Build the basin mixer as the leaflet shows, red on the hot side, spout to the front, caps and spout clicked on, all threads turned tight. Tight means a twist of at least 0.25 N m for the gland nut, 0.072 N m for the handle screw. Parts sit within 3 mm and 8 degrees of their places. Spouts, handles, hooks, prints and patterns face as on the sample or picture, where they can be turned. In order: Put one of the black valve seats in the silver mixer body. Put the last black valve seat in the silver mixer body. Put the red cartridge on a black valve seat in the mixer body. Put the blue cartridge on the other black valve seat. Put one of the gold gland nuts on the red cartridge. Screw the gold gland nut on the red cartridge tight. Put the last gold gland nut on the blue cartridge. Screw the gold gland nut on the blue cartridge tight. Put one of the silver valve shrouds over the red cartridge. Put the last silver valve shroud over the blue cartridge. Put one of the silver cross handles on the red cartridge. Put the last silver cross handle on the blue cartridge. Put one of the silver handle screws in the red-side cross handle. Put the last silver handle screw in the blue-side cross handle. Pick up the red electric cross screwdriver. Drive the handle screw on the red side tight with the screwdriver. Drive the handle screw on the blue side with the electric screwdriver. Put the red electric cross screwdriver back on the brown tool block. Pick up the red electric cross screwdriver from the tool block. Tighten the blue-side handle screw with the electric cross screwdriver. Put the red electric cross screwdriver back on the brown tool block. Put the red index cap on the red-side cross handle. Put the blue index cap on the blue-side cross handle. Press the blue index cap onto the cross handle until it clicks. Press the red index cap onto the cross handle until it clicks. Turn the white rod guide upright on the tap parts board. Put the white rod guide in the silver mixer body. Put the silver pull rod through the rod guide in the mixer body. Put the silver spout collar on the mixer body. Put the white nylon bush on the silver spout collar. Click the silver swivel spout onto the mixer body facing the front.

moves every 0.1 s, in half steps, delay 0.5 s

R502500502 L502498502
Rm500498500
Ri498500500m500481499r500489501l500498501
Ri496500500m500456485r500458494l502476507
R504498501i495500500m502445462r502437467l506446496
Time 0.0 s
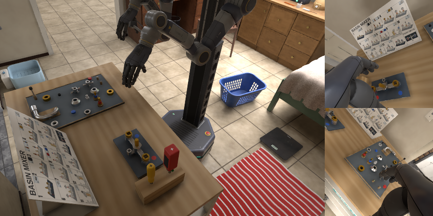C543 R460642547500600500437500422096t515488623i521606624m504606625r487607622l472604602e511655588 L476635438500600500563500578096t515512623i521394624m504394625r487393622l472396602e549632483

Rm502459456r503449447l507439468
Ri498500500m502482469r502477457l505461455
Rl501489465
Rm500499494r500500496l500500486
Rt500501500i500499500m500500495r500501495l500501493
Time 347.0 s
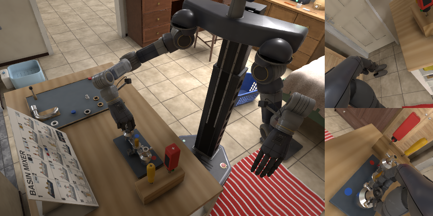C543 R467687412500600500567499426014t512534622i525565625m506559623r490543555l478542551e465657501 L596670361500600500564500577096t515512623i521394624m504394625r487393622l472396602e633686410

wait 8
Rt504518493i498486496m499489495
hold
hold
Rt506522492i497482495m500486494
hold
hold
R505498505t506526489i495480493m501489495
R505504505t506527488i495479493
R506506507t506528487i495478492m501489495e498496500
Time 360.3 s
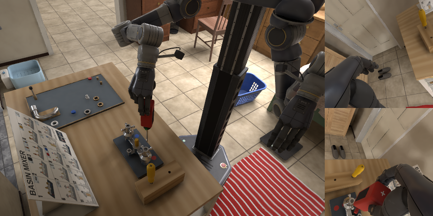C543 R489630390501600500472500404035t515521625i523571625m507571625r490542556l478542551e463608483 L596632362500600500564500577096t515512623i521394624m504394625r487393622l472396602e633648410

R456494549500538500500e496502528
R456504551502536500500e498506529
R460514548502534500500e501512531
R474524532500522500500e503516524
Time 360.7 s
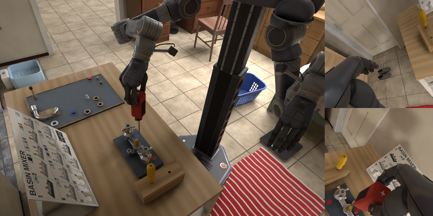C543 R480628400502600499445500416035t515521625i523571625m507571625r490542556l478542551e461608488 L596632362500600500564500577096t515512623i521394624m504394625r487393622l472396602e633649410

R489528515500510500500e505516515
R497518505
hold
hold
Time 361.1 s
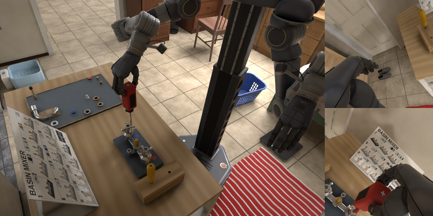C543 R470629410502600499424501435035t515521625i523571625m507571625r490542556l478542551e461610495 L596632362500600500564500577096t515512623i521394624m504394625r487393622l472396602e633648410

hold
hold
hold
R500500502
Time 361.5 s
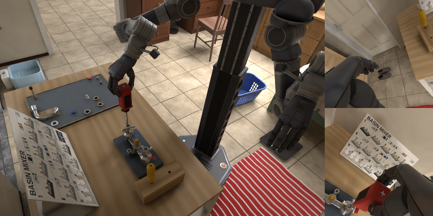C543 R467634413502600499419501441035t515521625i523571625m507571625r490542556l478542551e462613497 L596632362500600500564500577096t515512623i521394624m504394625r487393622l472396602e633648410

R500506502
R501508504t505541483m498478491r500501500
R503508503
R502508502
R502506502
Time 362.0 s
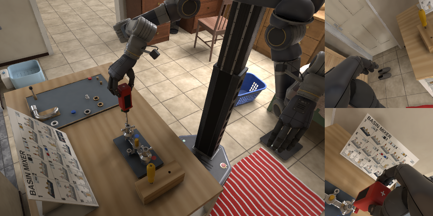C543 R467634413502600499420501441035t515521625i523571625m507571625r490542556l478542551e462613497 L596632362500600500564500577096t515512623i521394624m504394625r487393622l472396602e633648410

R500502502
hold
hold
R500500502500486500500
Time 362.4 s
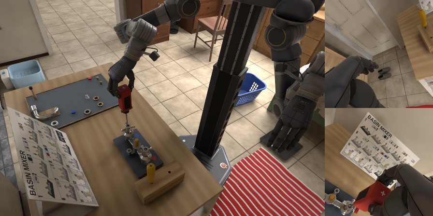C543 R467636413502600499420501441035t516521624i523571625m505571625r490543556l478542551e463614498 L596632362500600500564500577096t515512623i521394624m504394625r487393622l472396602e633648410

R500498502500470500500
R501498504500464500500
R502498502500462500500e498496527
R502498502500462500500
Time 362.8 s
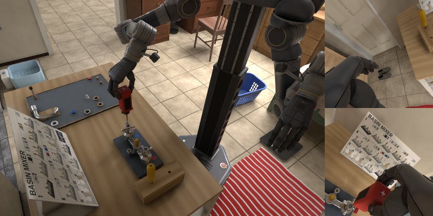C543 R467637413502600499420501441035t516521624i523571625m505571625r490543556l478542551e463615498 L596632362500600500564500577096t515512623i521394624m504394625r487393622l472396602e633648410

R500498502500466500500
R502496502498480500500t499542483i499477493m500481492
R502496502498492500500
hold
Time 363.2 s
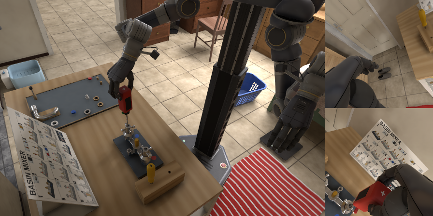C543 R467637413502600500437501423035t517521624i523571625m505570625r490543556l478542551e463615504 L596632362500600500564500577096t515512623i521394624m504394625r487393622l472396602e633648410

Rt498542483
hold
hold
R502498502t497542483
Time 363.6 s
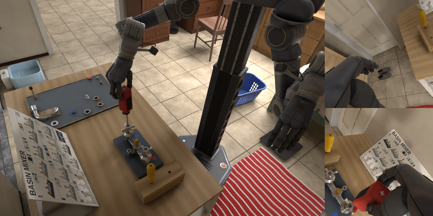C543 R467637413502600500450501414035t520520624i523572626m505569625r490543556l478542551e463615507 L596632362500600500564500577096t515512623i521394624m504394625r487393622l472396602e633648410

hold
R504498501500498500500
hold
hold
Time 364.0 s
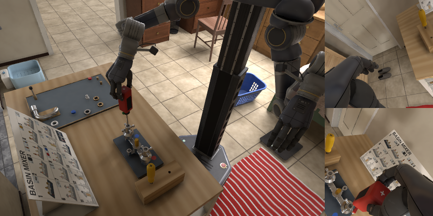C543 R467637413502600500450501413035t518520624i523571626m505570625r490543556l478542551e463615507 L596632362500600500564500577096t515512623i521394624m504394625r487393622l472396602e633648410

hold
R502498502500484500500
R502500502500468500500t497542483e497494515
R500500502500462500500
R500500502500460500500
R500500502500460500500t496541483
R500500502500464500500
